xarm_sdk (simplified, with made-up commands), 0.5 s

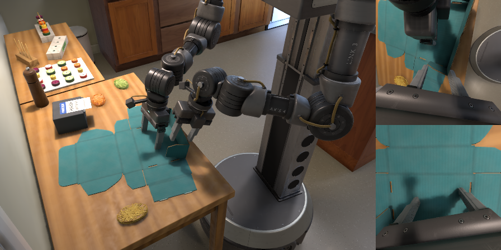R 476 -22 16, 26 4 -97, 17 -99 0, 96. L 405 95 89, 37 -12 -92, -93 2 -38, 50. Base. Camera 625 727 707, -27 -71 -65, -93 37 -2
right.set_servo_cartesian([476.4, -21.7, 16.2, 179.9, -15.0, 9.5])
right.set_gripper_position(739)
left.set_servo_cartesian([404.7, 95.3, 89.4, -157.7, -6.1, -93.8])
left.set_gripper_position(390)
base.move(0.0, 0.0, 0.0)

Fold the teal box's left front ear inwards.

right.set_servo_cartesian([494.1, -38.4, 40.2, 179.9, -12.3, 6.4])
right.set_gripper_position(743)
left.set_servo_cartesian([428.7, 121.1, 93.9, -151.1, -12.4, -80.2])
